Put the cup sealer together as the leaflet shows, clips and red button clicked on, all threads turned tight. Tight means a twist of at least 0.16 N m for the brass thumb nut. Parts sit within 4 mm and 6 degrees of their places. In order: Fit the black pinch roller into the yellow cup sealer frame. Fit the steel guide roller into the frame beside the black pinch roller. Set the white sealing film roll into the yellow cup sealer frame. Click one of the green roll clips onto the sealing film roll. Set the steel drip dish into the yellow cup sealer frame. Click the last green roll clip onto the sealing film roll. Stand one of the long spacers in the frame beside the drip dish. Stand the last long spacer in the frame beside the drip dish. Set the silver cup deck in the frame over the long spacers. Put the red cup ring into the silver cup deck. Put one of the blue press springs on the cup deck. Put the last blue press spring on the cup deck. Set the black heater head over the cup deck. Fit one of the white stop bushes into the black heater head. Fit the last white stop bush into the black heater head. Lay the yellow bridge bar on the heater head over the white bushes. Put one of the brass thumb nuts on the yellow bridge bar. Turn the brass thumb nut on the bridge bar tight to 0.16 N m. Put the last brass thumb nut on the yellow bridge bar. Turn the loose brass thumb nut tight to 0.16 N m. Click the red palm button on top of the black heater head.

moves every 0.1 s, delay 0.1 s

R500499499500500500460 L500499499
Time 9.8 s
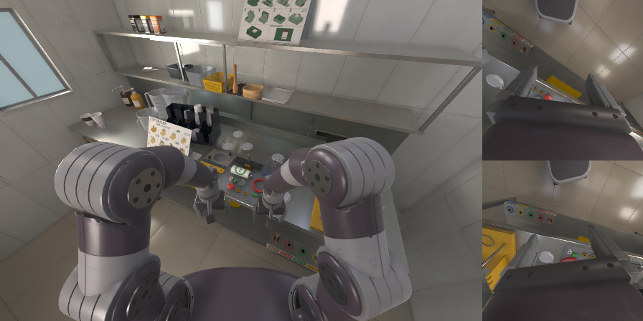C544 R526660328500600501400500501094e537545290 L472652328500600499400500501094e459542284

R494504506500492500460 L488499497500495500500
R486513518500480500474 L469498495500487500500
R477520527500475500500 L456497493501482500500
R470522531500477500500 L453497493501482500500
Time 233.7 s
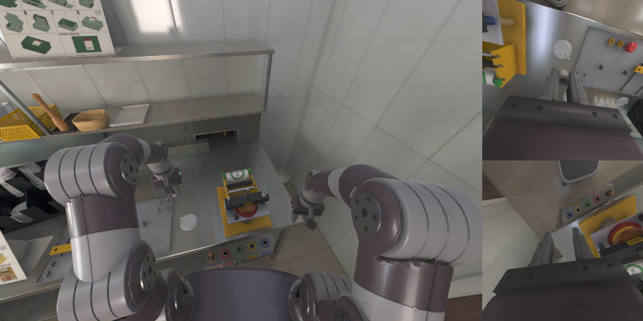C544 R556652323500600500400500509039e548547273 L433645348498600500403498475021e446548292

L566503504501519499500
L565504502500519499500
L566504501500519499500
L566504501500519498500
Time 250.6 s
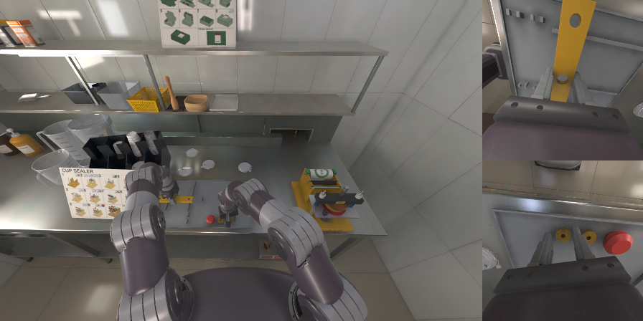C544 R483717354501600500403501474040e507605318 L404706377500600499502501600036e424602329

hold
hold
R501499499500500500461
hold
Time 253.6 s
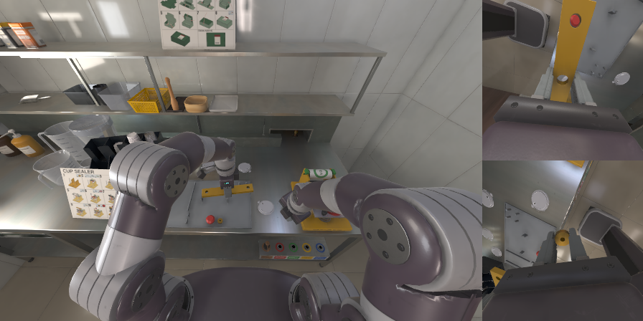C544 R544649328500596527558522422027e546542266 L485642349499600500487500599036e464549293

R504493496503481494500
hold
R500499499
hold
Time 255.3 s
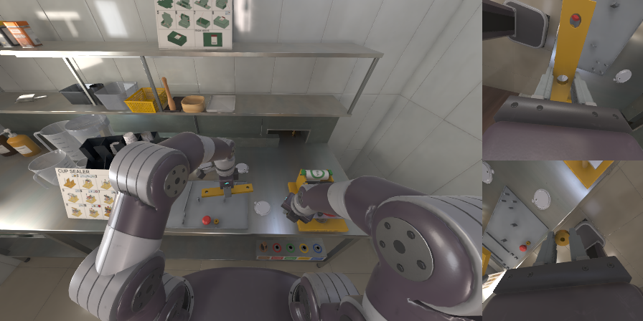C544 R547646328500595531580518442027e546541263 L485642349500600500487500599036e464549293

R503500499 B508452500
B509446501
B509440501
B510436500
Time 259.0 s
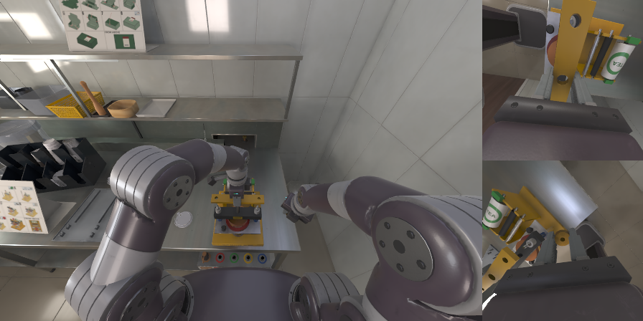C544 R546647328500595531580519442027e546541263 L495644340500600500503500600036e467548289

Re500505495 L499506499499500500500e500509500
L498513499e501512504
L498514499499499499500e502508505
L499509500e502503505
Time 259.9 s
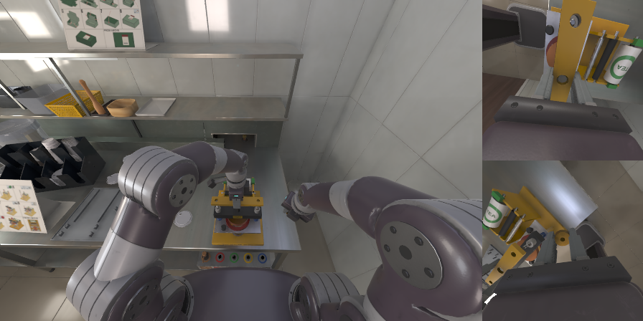C544 R546645328500595531580519442027e546540262 L495648340500600498502502600036e468550291

L500502499
L500506499
L500507499
L499507500
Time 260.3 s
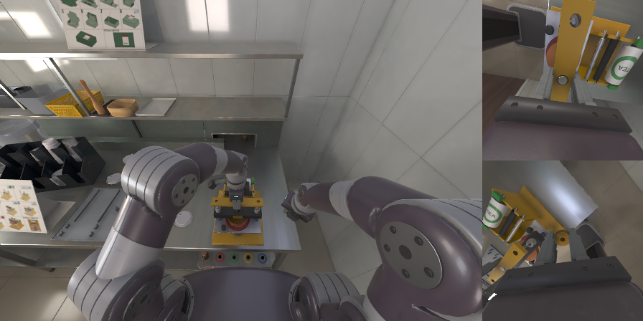C544 R546645327500595531580519442027e546540262 L495650339500600498502502600036e468550291

L499507500
L500507499
L500507499
L499506499
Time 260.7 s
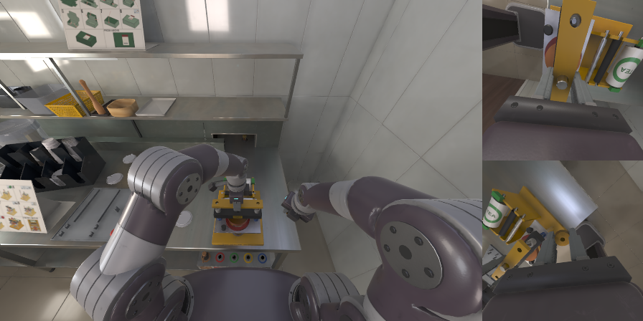C544 R546645327500595531580519442027e546540262 L495654340500600498502502600036e469552293

L499503499
hold
hold
hold
L500504499
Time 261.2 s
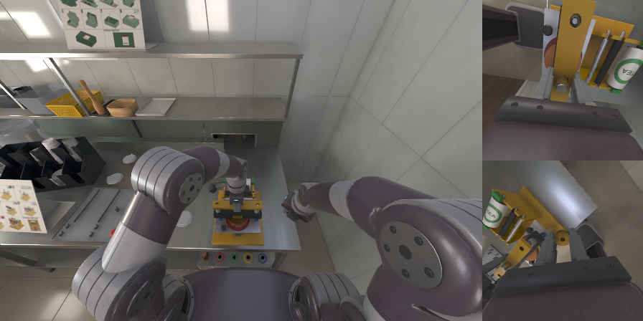C544 R546645327500595531580519442027e546540262 L495655340500600498502502600036e470553294

L500509499
L500512499
L499511499
L499506499
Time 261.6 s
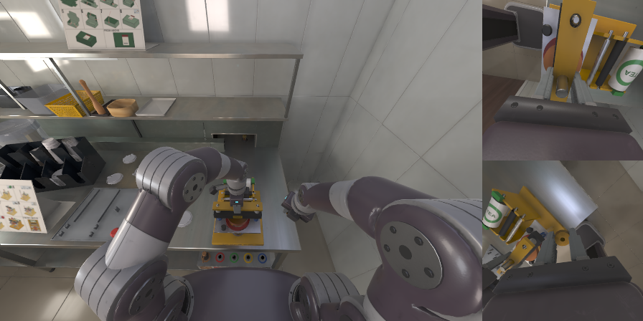C544 R546645327500595531580519442027e546540262 L495659340500600498502502600036e471554295

hold
hold
hold
L500500499500500500514
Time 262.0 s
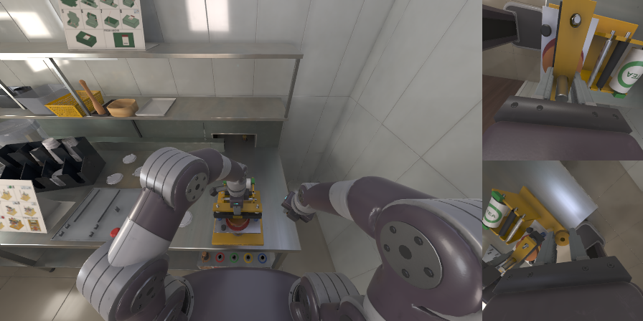C544 R546645328500595531580519442027e546540262 L495660340500600499502501600036e471555296

hold
hold
hold
L499491499
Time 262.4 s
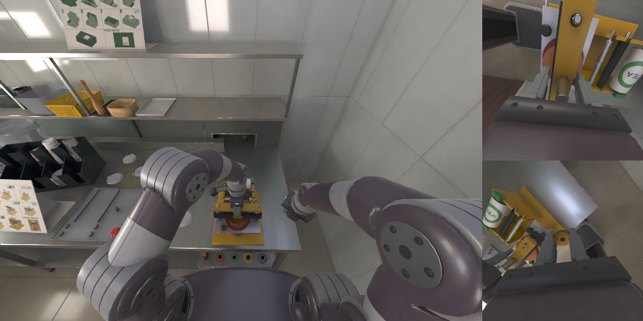C544 R546645328500595531580519442027e546540262 L495661340500600499502501600050e471555296

L499476499
R490499503497497499500e499497511 L499460499e496493492
R472500509492490499500e499496511 L499448499e489481480
R459501515488486498500 L490448499500497500500e486478480
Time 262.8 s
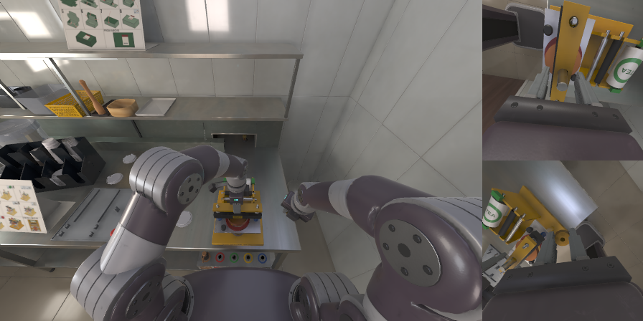C544 R546645328500595530580518443027e546540263 L495654340500600499502501600050e469552292

R456501516487485498500e493503525 L473458499500492500500e483478483
R455501517487485499500e493508516 L457472499500488500500e480478486
R455501516487484499500e493515513 L446488494499484500500e479484486
R462501514488486499500 L440496489500481501500
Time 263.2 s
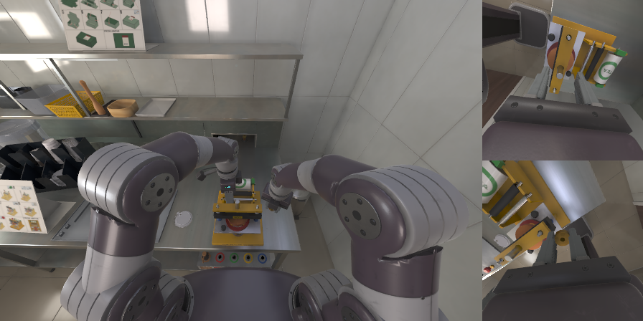C544 R528646335499599512591506459027e542545276 L485635340501600499492501600050e462543284

R476501509492492500500 L438500485500480501500
R488500504496496500500 L441507481500480501500
L449520476500481501500
Re498487507 L457531475500483502500
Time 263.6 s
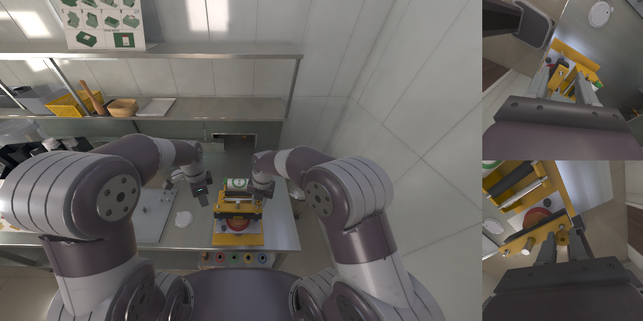C544 R517646339500600499596500472027e537550285 L461635334502600500465501594050e454539276

L462540476499484502500
L471537481499488502500
L485521489500494501500
hold
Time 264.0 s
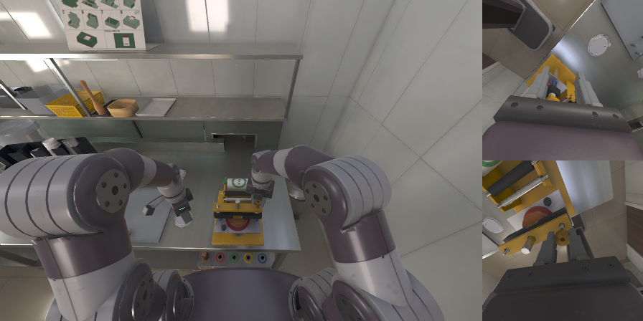C544 R516646339500600499596500472027e536550286 L445650326501600499445501583050e450541279

hold
hold
hold
hold
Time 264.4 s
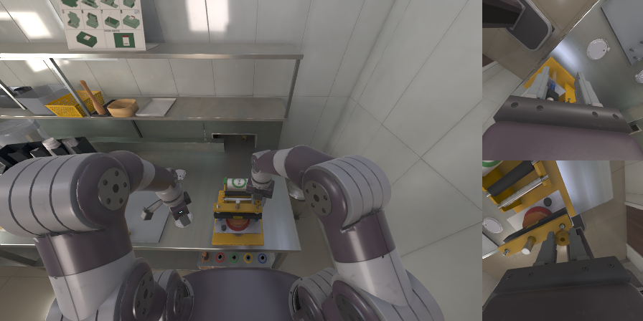C544 R516646339500600499596500472027e536550286 L444651325500600500444500583050e449541279

R501499499
hold
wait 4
R501506501501500501500
R501512503502500501500e498500507 Le500501500
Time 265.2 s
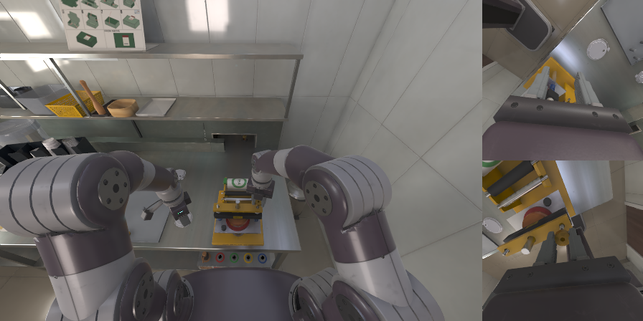C544 R517646339500600499596500472027e537550286 L444651324500600500444500583050e450541279

R501512502
R500508500
R500507499
R500505499
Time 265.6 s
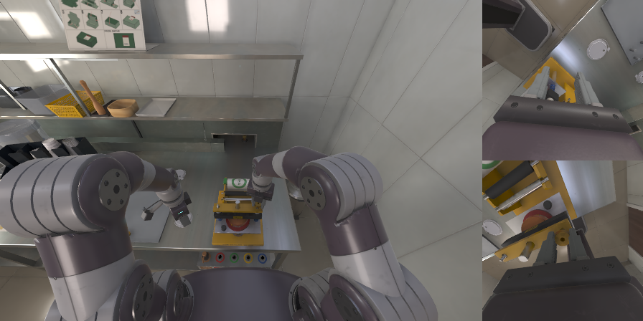C544 R517652340499600500596501472027e536551288 L444651324500600500444501583050e450542278

R501503499
hold
hold
hold
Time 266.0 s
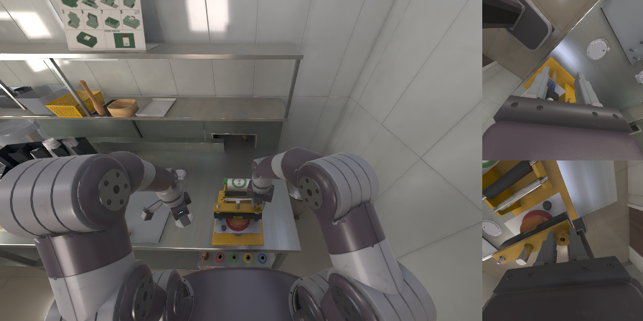C544 R517653340499600500596501472027e536552289 L444651324500600500444501583050e450542279

R500502499
R500504499
hold
R501501500
hold
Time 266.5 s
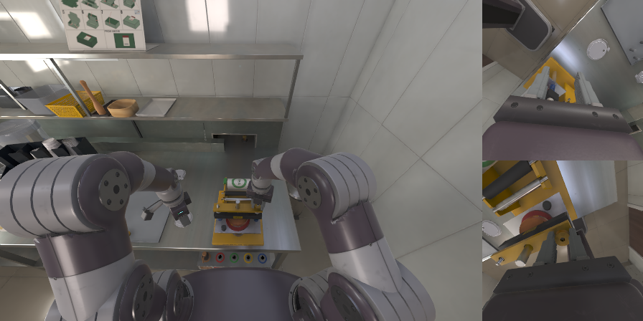C544 R517654340499600500596501472027e535552290 L444651325500600500444500583050e450542279

hold
R501501500500523500500
R501501500500547500500
R501501500500557500500
R500501500500557500500
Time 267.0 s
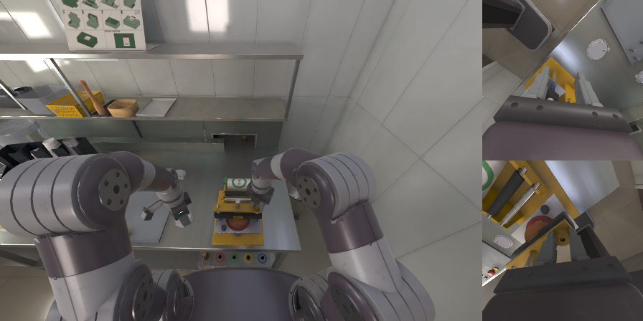C544 R517654340499600501582501442027e535552290 L444651325500600500444500583050e450542279

R500501500500557500500
R500501500500557500500
R500501500500557500500
R500501500500557500500
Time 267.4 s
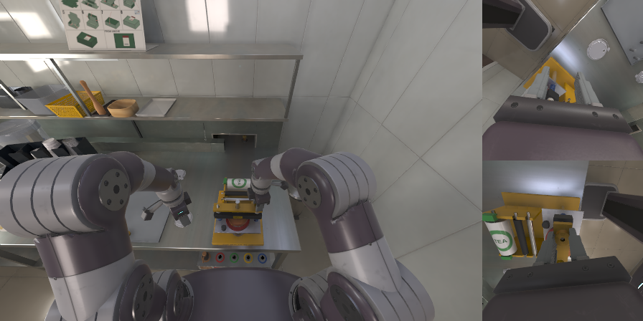C544 R517654340500600501512501401027e535552290 L444651325500600500444500583050e449542279

R500501501499557501500
R500501501500557501500
R500501501500558500500
R501501501500557501500
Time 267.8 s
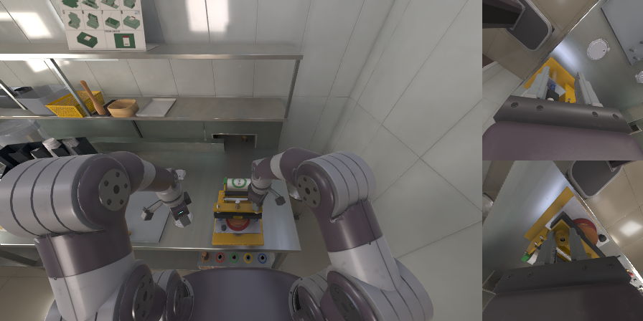C544 R517654340500600501434501425027e535552291 L444651325500600500444500583050e450542279

R501501501500557501500
R501501501500557501500
R501501501500557501500
R501501501500558501500
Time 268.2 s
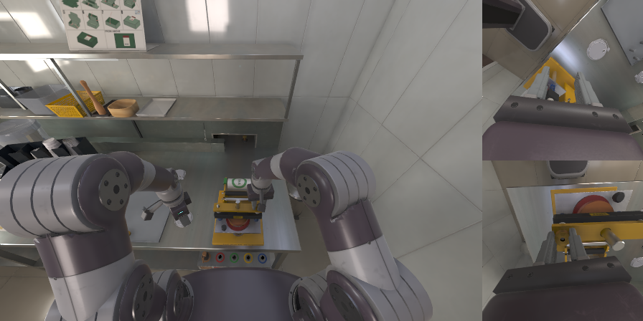C544 R517654340500600501400500498027e535552291 L444651325500600500444500583050e450542279

R501501501500558501500
R501501501500557501500
R501501501500557501500
R501501501500557501500
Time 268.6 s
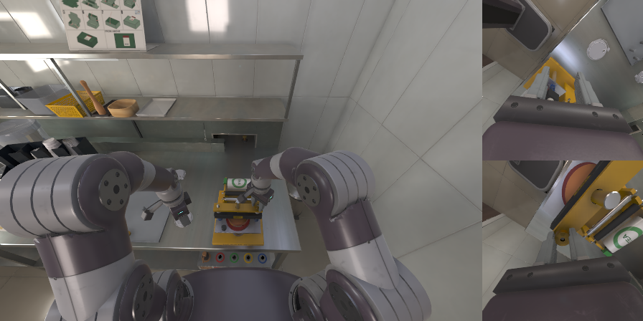C544 R517654340500600501432499574027e535552291 L444651325500600500444500583050e450542279

R501501501500557501500
R501501500500558501500
R501501500500557501500
R501501500500557501500
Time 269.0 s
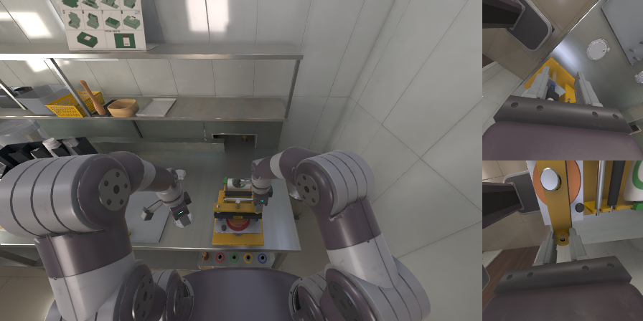C544 R517654340500600501509499600027e535552291 L444651325500600500444500583050e450542279

R501501500500558501500
R501501500500554501500
R501501500500534500500
R501501500500513500500
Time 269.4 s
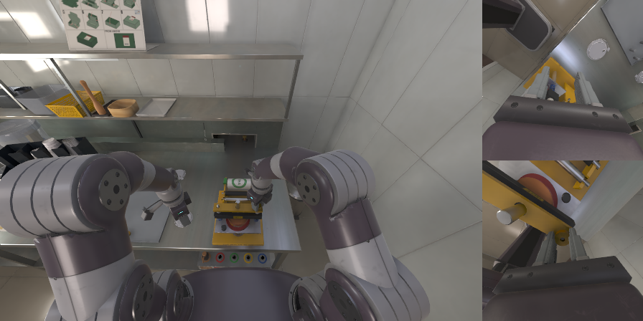C544 R517654340500600501573500568027e535552291 L444651325500600500444500583050e450542279

hold
hold
R501499500
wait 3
R501499499
hold
hold
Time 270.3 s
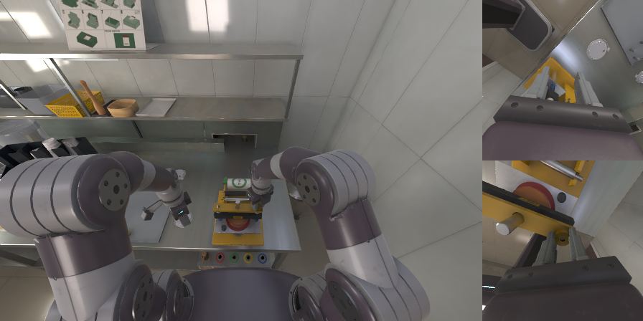C544 R517654340500600501585500552027e535551291 L444651324500600500444501583050e450542279

hold
R501499499500500500511
hold
hold
R500500500500485500500
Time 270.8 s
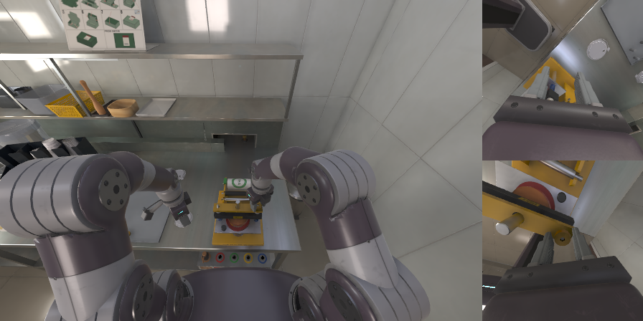C544 R517654340500600501585500552038e535551291 L444651324500600500444501583050e450542279

R500501500501463500500
R500501499501448500500
R501500499500443500500
R501499499500443500500
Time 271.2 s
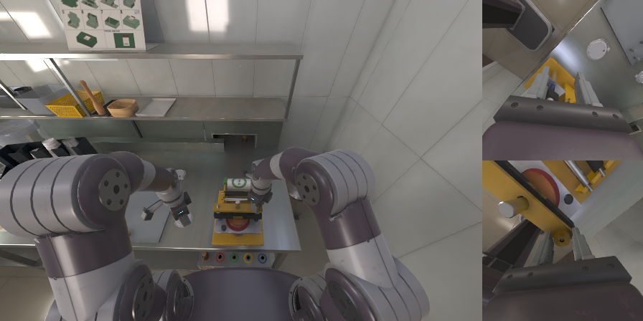C544 R517655340500600501562499578038e535552291 L444651324500600500444501583050e450542279

R501499499500443500500
R500499499500443500500
R500499499500442500500
R500499499500443500500
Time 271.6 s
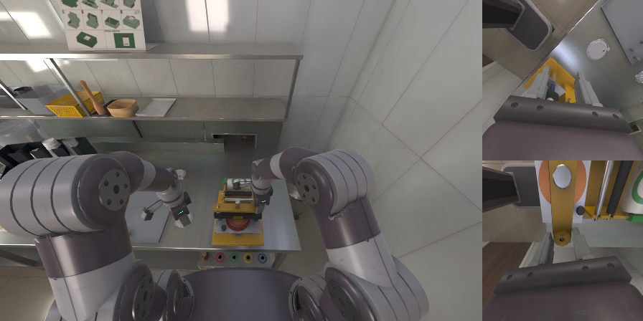C544 R517655340500600501472499596038e535552291 L444651324500600500444501583050e450542279

R501499499500444500500
R501499499501443500500
R501499499501443500500
R500499499500442500500
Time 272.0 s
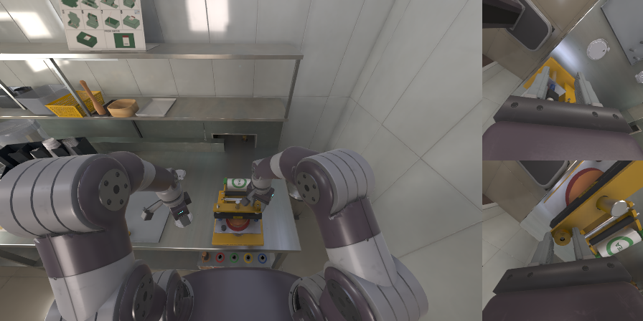C544 R517655340499600501410499543038e535551291 L444651324500600500444501583050e450542279

R500499499500443500500
R500499499500444500500
R501499499500443500500
R501499499501443500500
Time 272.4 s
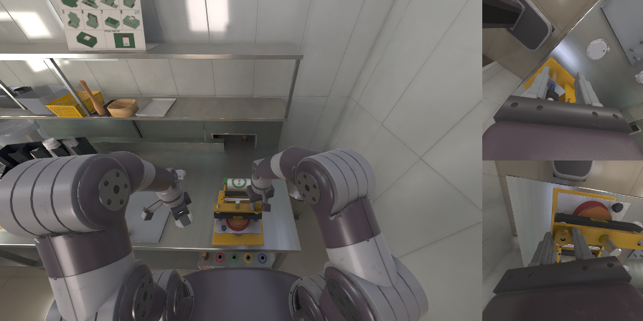C544 R517655340499600501408499461038e535551291 L444651324500600500444501583050e450542279

R501500499501443500500
R500499498501443499500
R500499499501443499500
R500499499500443500500
